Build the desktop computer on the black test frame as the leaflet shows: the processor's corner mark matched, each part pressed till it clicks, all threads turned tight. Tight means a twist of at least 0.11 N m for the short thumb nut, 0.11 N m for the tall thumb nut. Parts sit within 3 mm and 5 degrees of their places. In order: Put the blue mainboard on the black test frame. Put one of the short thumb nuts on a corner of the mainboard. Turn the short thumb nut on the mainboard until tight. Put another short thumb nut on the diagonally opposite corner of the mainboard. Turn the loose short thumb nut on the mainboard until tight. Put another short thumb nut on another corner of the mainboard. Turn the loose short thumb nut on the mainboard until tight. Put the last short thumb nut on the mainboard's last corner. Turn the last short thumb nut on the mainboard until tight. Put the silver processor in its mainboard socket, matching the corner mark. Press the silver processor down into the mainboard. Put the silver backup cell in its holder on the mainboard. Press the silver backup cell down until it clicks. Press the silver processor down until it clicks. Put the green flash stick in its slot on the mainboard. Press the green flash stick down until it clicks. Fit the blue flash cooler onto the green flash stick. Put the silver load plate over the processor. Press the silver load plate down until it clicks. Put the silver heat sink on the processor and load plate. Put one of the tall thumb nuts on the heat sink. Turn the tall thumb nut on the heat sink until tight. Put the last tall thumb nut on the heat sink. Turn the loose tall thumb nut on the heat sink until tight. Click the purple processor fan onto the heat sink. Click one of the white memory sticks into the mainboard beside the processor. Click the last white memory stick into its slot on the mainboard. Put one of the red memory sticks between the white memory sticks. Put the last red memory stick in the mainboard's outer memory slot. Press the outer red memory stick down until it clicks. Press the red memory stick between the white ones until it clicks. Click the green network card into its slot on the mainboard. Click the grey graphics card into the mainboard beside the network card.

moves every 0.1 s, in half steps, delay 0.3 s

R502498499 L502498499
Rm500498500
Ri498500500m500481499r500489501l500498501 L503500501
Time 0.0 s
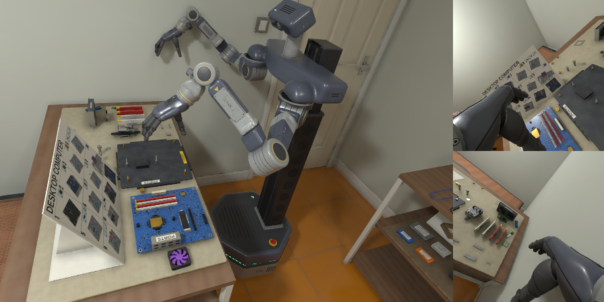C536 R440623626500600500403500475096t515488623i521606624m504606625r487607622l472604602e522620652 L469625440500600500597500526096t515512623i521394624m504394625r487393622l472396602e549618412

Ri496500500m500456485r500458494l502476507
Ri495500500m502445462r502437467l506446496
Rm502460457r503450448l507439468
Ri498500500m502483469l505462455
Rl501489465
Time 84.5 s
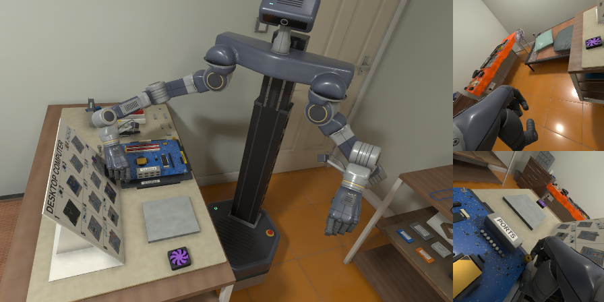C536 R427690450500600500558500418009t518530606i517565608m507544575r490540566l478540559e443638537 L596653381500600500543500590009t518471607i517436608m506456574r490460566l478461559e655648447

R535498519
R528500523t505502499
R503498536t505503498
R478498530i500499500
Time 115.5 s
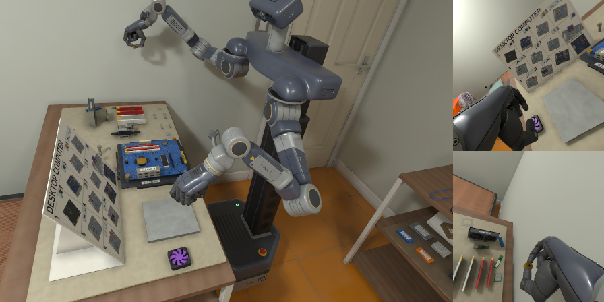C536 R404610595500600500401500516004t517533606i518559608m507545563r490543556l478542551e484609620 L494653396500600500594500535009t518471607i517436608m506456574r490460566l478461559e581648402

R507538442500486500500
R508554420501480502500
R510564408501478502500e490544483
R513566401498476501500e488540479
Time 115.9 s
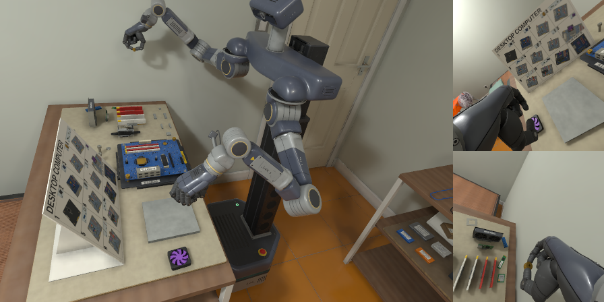C536 R405615588500600500400500509004t517533606i518559608m507545563r490543556l478542551e482612619 L494653395500600500594500535009t518471607i517436608m506456574r490460566l478461559e581648402

R513568401498476501500e485542474
R511568402498476501500e485544472
R511566402498476501500e484540470
R511566402500476500500e482538466
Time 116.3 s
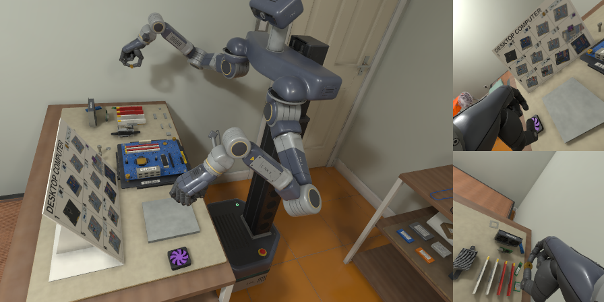C536 R407630566499600500400499492004t517533606i518559608m507545563r490543556l478542551e480622614 L494653395500600500594500535009t518471607i517436608m506456574r490460566l478461559e581648402

R511568402500476500500e483540464
R511568402498476501500e485536463
R511568402498476501500e484532461
R512566404499476503500e481530457
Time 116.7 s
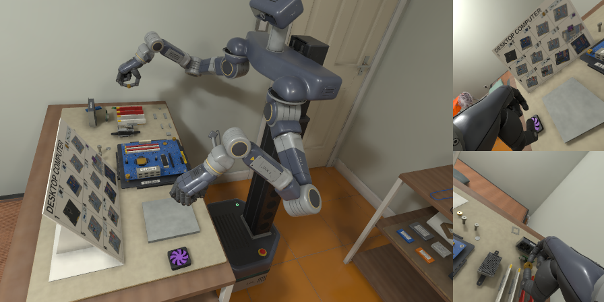C536 R408645544499600500404499473004t517533606i518559608m507545563r490543556l478542551e476631607 L494653395500600500594500535009t518471607i517436608m506456574r490460566l478461559e581648402

R512566404499476503500e482530455
R512566404498476501500e483528452
R509570410498478501500e486526453
R509574422498480501500
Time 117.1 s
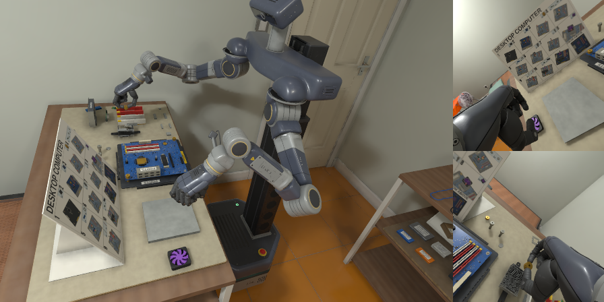C536 R410661522498600499410498456004t517533606i518559608m507545563r490543556l478542551e472638598 L494653395500600500594500535009t518471607i517436608m506456574r490460566l478461559e581648402

R508574446498486501500
R504570472501494502500
R503552489
R502530499498498501500t501504499i502492495
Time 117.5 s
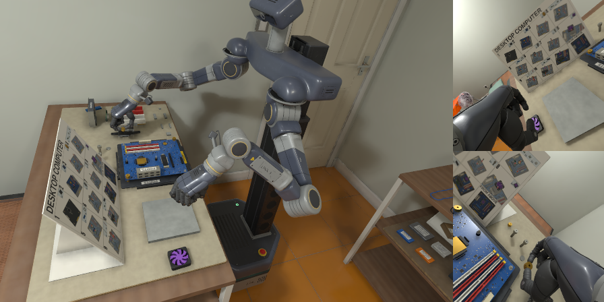C536 R411677505499600499418498443004t517533606i518559608m507545563r490543556l478542551e470644589 L494653395500600500594500535009t518471607i517436608m506456574r490460566l478461559e581648402

R501514502
hold
hold
hold
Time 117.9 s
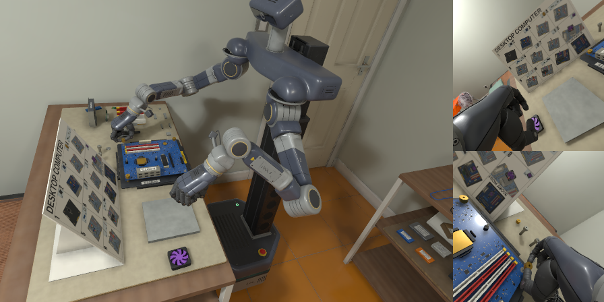C536 R411685504498600499419498442004t518532607i519559608m507545563r490543556l478542551e472648587 L494653395500600500594500535009t518471607i517436608m506456574r490460566l478461559e581648402

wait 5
R500498504
hold
hold
hold
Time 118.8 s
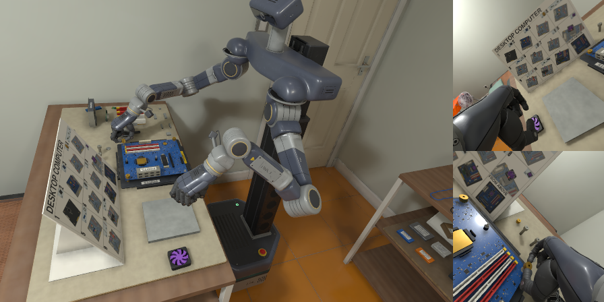C536 R411685504498600499419497442005t518532607i519559608m507545563r490543556l478542551e473648587 L494653395500600500594500535009t518471607i517436608m506456574r490460566l478461559e581648402

R501500502
R500502504
R500506504500502500500e499496503
R500510504
R500510504
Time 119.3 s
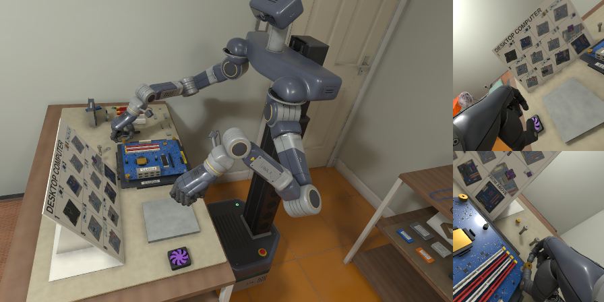C536 R411686504498600499419497442005t518532607i519559608m507545563r490543556l478542551e473648588 L494653395500600500594500535009t518471607i517436608m506456574r490460566l478461559e581648402

R499510503
R501508502
hold
Rt500506497
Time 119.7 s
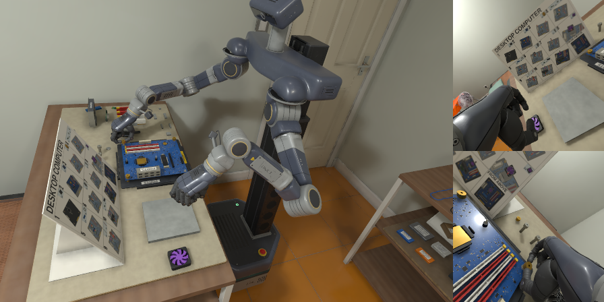C536 R411688505498600499418497443004t518532607i519558608m507545563r490543556l478542551e473648588 L494653395500600500594500535009t518471607i517436608m506456574r490460566l478461559e581648402

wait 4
Rt499503499i500496498
Rt500500501i500499500
Rt500498500i500501500
R499502503t500497500i500503500
Rt500496501i500503500
Rt500498500
Rt500500499i500502500m500499504r500499504l500498503
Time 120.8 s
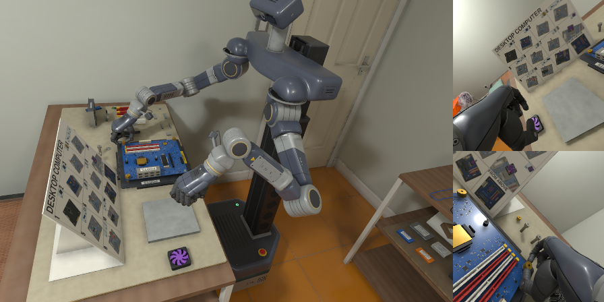C536 R411688505498600499418498443006t518531607i519560608m507545563r490543556l478542551e473648588 L494653395500600500594500535009t518471607i517436608m506456574r490460566l478461559e581648402

Rt499501499i499502500m500499506r500499503l500499503
R509500495t499501499m500500506r500498507l501498506
R516506484502500496500m499500506r500499504l501499503
R524506486m499500505
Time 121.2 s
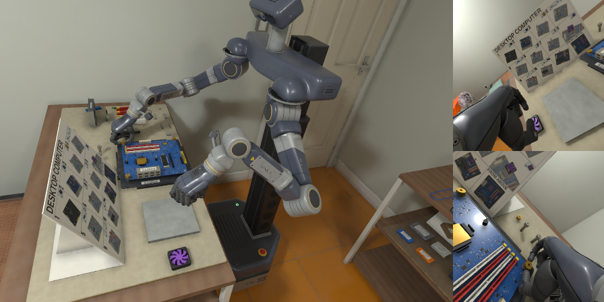C536 R411689505498600499418498443010t518529607i519563608m507544565r490542558l478541552e474648588 L494653395500600500594500535009t518471607i517436608m506456574r490460566l478461559e581648402

R525502503m500499504r500500502l500500502
R515498517m500500502
R493498523r500500502
R480500526m500500501r500500502l501500502
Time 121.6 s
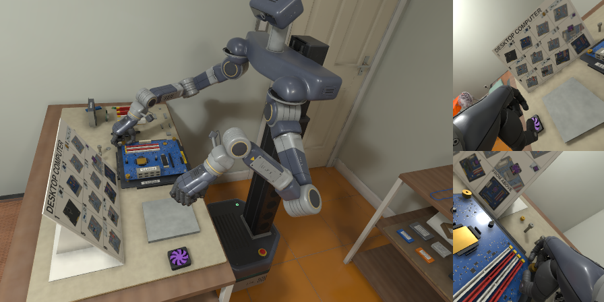C536 R414690503500600500418500443010t518529606i518564608m506544572r490541562l478540556e474650587 L494653395500600500594500535009t518471607i517436608m506456574r490460566l478461559e581648402

R480500537
R475500529502502499500i500496499
R463500497e472478484
R470498474
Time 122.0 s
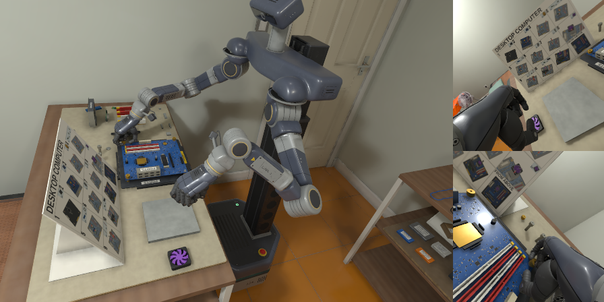C536 R413690506500600500418499442011t518529606i518568609m506543574r490541565l479540559e475649589 L494653395500600500593500536009t518471607i517436608m506456574r490460566l478461559e581648402

R500498472i500500499l500499500
R518498475i500501500
R519498470t502501500
R528498476
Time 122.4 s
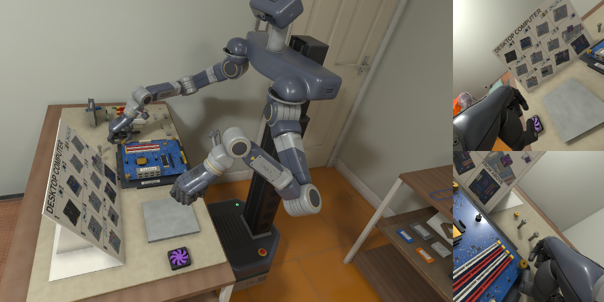C536 R407690505500600501418501443009t517529606i518564608m506543574r490541566l479540559e471647586 L494653395500600500594500535009t518471607i517436608m506456574r490460566l478461559e581648402

R547498497t508502499
R539498514t508503498
R503498524t502501499
R484500528t499500500
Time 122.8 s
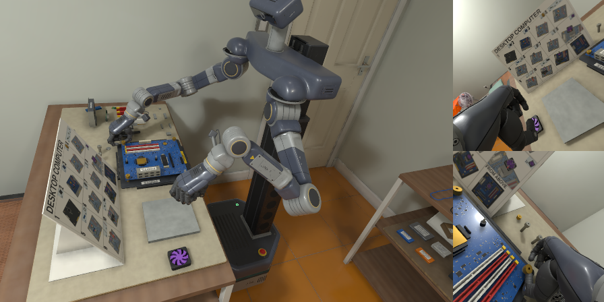C536 R412690503500600500418500443010t515528607i518564608m506543574r490541566l479539559e473649586 L494653396500600500594500535009t518471607i517436608m506456574r490460566l478461559e581648402

R485500537i500499500
R477500528i500497499e496488509
R464500494t499500500i500495498e474480483
R470498474i500498499
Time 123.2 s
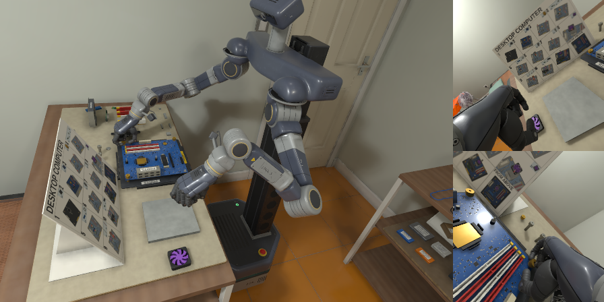C536 R413690506500600500418500442011t519530606i518568609m506543574r490541566l479539559e475649589 L494653395500600500593500536009t518471607i517436608m506456574r490460566l478461559e581648402

R500500472
R518498475
R521498469
R529498475t505501500
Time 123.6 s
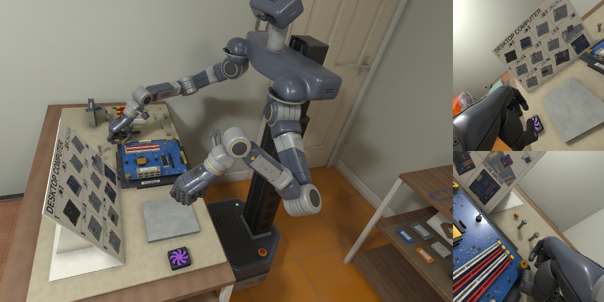C536 R407690505500600501418501443009t517529606i518564607m506543574r490541566l479539559e471647586 L494653395500600500594500535009t518471607i517436608m506456574r490460566l478461559e581648402

R548498499t508501500
R540498513t510502499
R504500523t503501499e509498518
R484500528t499500500
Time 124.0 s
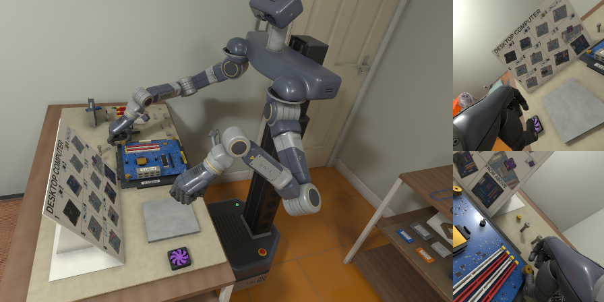C536 R412690503500600500418500443010t514529607i518564607m506543574r490541566l479539559e473649586 L493653396500600500594500535009t518471607i517436608m506456574r490460566l478461559e581648402

R483500538
R475500529i500498500
R463500497t499500500
R470498474
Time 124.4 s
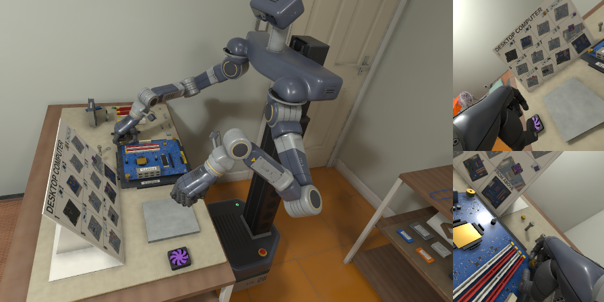C536 R413690505500600500419500442010t519530606i518567608m506543574r490541566l479539559e475649589 L494653395500600500593500536009t518471607i517436608m506456574r490460566l478461559e581648402

R501500474
R519498477
R519498470
R528498476t505502500e497502495
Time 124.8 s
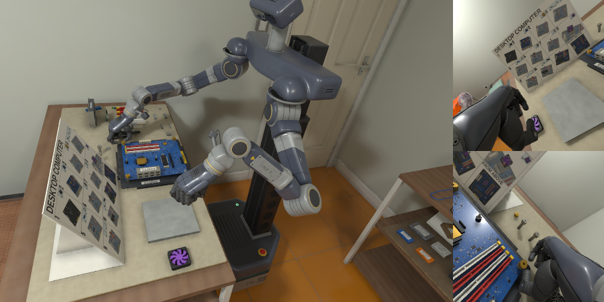C536 R407690505500600501418501443009t517529607i518564608m506543574r490541566l479539559e471647586 L494653395500600500594500535009t518471607i517436608m506456574r490460566l478461559e581648402

R547498500t508504499e518510517
R536500518t507505498e524512525
R504500526t501501499
R484498528t499500500
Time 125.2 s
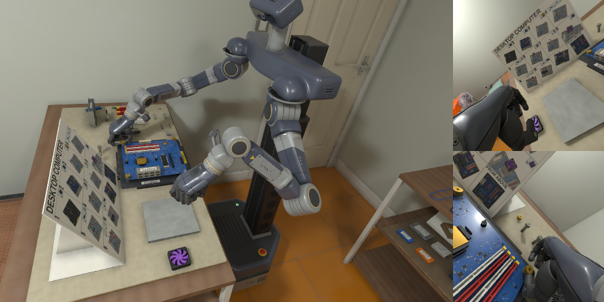C536 R412690502500600500418500443011t516528607i518564608m506543574r490541566l479539559e473648587 L494653396500600500594500535009t518471607i517436608m506456574r490460566l478461559e581648402

R482498536t498499500
R475500529
R463500497i500495498
R470498474i500498499
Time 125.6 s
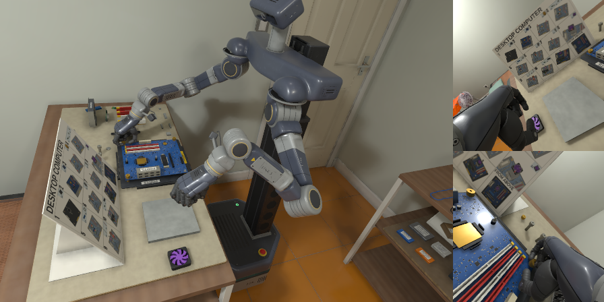C536 R414690506500600500419500442010t519530606i518568609m506543574r490541566l479539559e475649589 L494653395500600500593500536009t518471607i517436608m506456574r490460566l478461559e581648402

R499500475
R518498475
R519498470e491498485
R528498476t505501500e497500495
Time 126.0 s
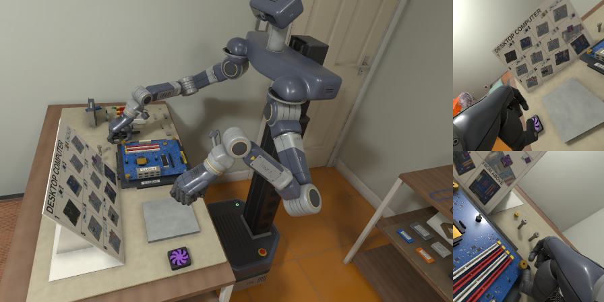C536 R407690505500600501418501443009t517529606i518564607m506543574r490541566l479539559e471647586 L494653395500600500594500535009t518471607i517436608m506456574r490460566l478461559e581648402

R547498497t508501499e518512515
R540500513t509502499
R506500525t502501499
R486498527t499500500
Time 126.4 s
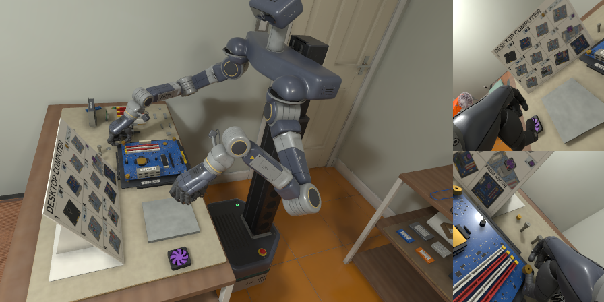C536 R412690503500600500418500443010t514529607i518564607m506543574r490541566l479539559e473648587 L493653396500600500594500535009t518471607i517436608m506456574r490460566l478461559e581648402

R482500536i500499500
R474500530
R462500499
R470498474
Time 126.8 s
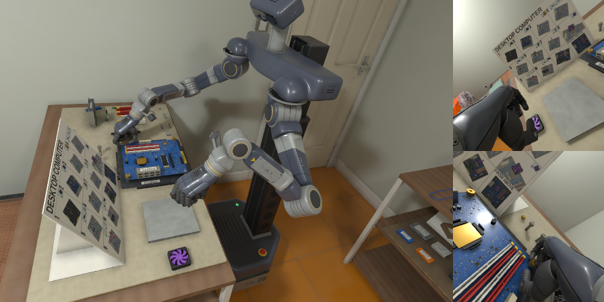C536 R414690505500600500419500442010t519530606i518567608m506543574r490541566l479539559e475649589 L494653395500600500593500536009t518471607i517436608m506456574r490460566l478461559e581648402

R500498472
R518498475e495500491
R521498469e492498486
R529498475e499504494
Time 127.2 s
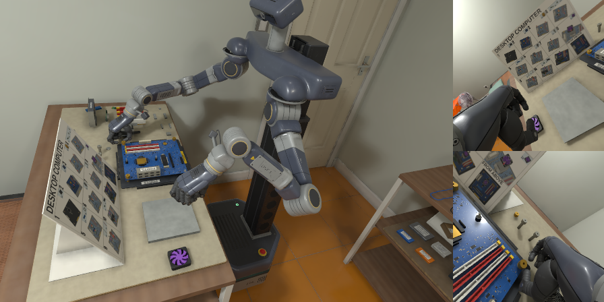C536 R407690505500600501418501443009t517529606i518564608m506543574r490541566l479539559e471647586 L494653396500600500594500535009t518471607i517436608m506456574r490460566l478461559e581648402

R549498496t508501500e518514515
R540498513t509502499
R504500526t503501499
R484500528t499500500
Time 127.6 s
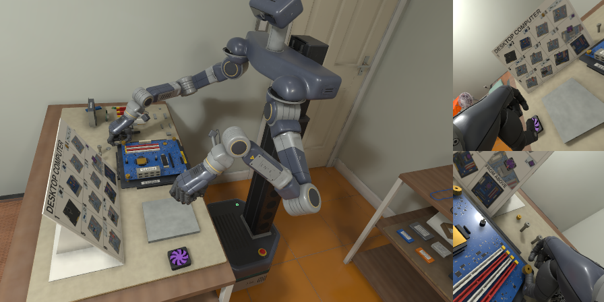C536 R412690503500600500418500443010t514528607i518564608m506543574r490541566l479539559e472648587 L493653396500600500594500535009t518471607i517436608m506456574r490460566l478461559e581648402

R482500536t498500500
R475500529
R464500498
R470498474
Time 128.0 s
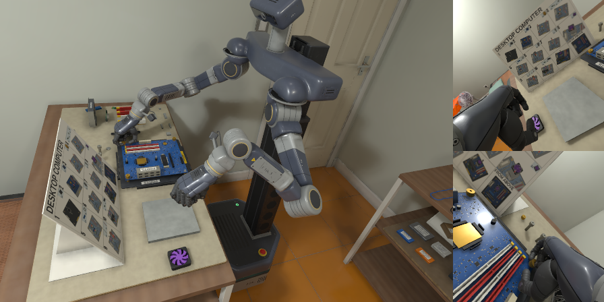C536 R413690506500600500419500442010t519530606i518567609m506543574r490541566l479539559e475648589 L494653395500600500593500536009t518471607i517436608m506456574r490460566l478461559e581648402

R500498472
R521498485
R528498497
R523498500e505502509
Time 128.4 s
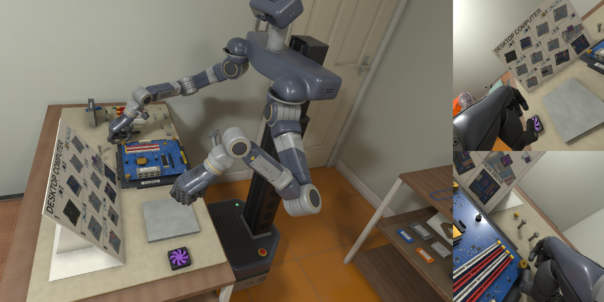C536 R407690505500600501418501443009t517529607i518564608m506543574r490541566l479539559e471647586 L494653395500600500594500535009t518471607i517436608m506456574r490460566l478461559e581648402

R512498500t503500500
Rt501500500
hold
hold
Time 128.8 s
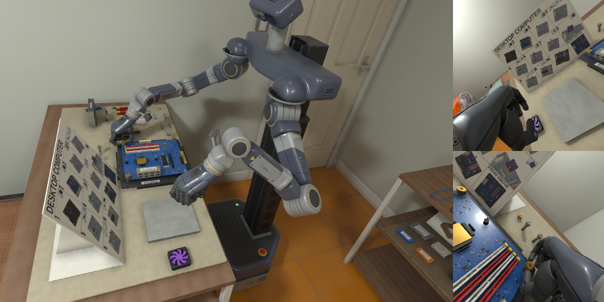C536 R412690504500600500418500443009t517530606i518564608m506543574r490541566l479539559e472648587 L494653395500600500594500535009t518471607i517436608m506456574r490460566l478461559e581648402

hold
hold
R509500492
R519500484
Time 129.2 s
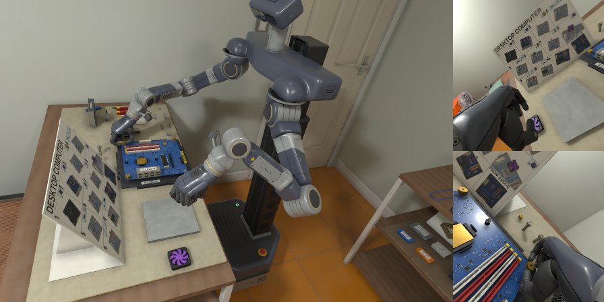C536 R412690504500600500418500443009t518529607i518564608m506543574r490541566l479539559e472648587 L494653395500600500594500535009t518471607i517436608m506456574r490460566l478461559e581648402

R525500494
R522498513
R503498521
R484498524
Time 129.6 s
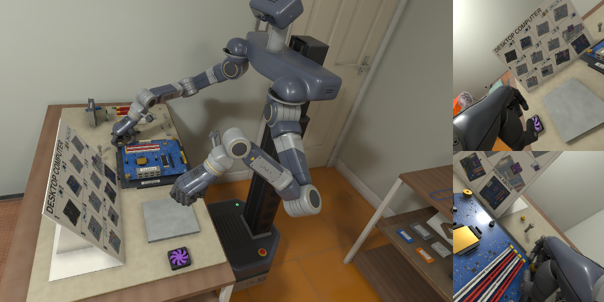C536 R415690502500600500418500443009t518529607i518564608m506543574r490541566l479539559e473649587 L494653395500600500594500535009t518471607i517436608m506456574r490460566l478461559e581648402

R477500532500500500500t499500500
R477500539
R468500517e487486498
R462498483i500495499e468480475
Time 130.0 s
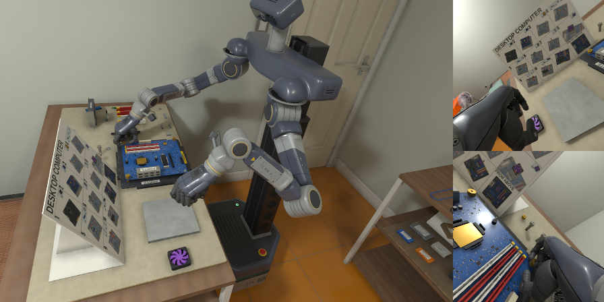C536 R414690505500600500419500442011t518529607i518568609m506543574r490541566l479539559e474649589 L494653395500600500593500536009t518471607i517436608m506456574r490460566l478461559e581648402

R482498471i500499500e477488474
R512500474
R521498473
R522498470t503501500
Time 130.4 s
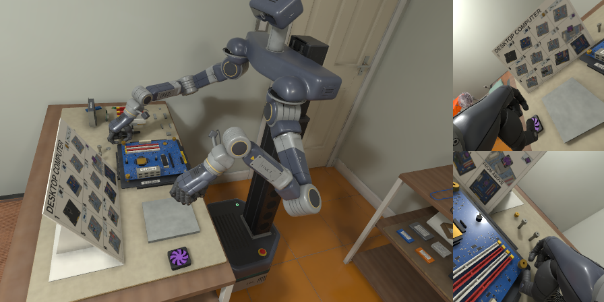C536 R407690505500600500418500442009t517529607i518563608m506543574r490541566l479539559e471646587 L494653396500600500594500535009t518471607i517436608m506456574r490460566l478461559e581648402

R535498488t507502499
R546500507t508503498
R521500523
R492498526t499500500
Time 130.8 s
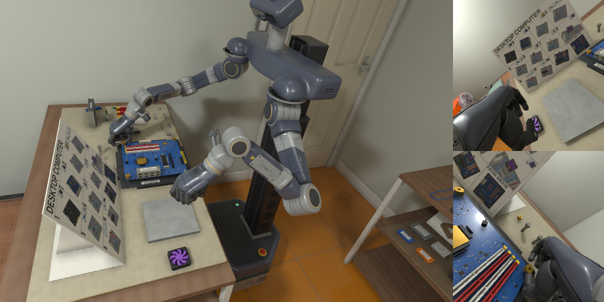C536 R412690503500600499418500442010t516529607i518564608m506543574r490541566l479539559e472648586 L494653396500600500594500535009t518471607i517436608m506456574r490460566l478461559e581648402

R482498532e500490516
R479500538
R468500517
R462498483i500496498
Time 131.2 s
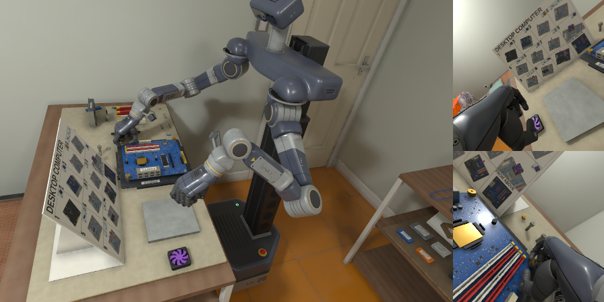C536 R414690505500600500419500442010t518530606i518568609m506543574r490541566l479539559e474649589 L494653395500600500593500536009t518471607i517436608m506456574r490460566l478461559e581648402

R482498471i500499499
R512500474
R521498473
R522498470
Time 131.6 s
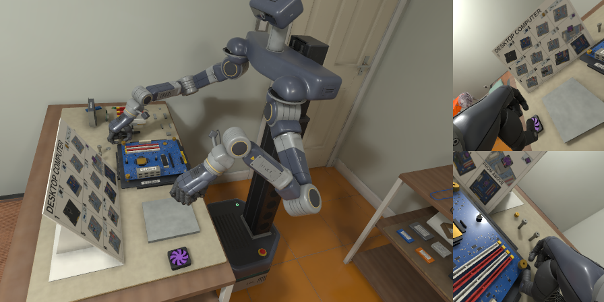C536 R407690505500600500418500442009t517530606i518564607m506543574r490541566l479539559e471646586 L494653396500600500594500535009t518471607i517436608m506456574r490460566l478461559e581648402

R537498487t507501500e508506505
R549500508t509502499e522512524
R522500522e518506522
R491498524t500500499e504498511
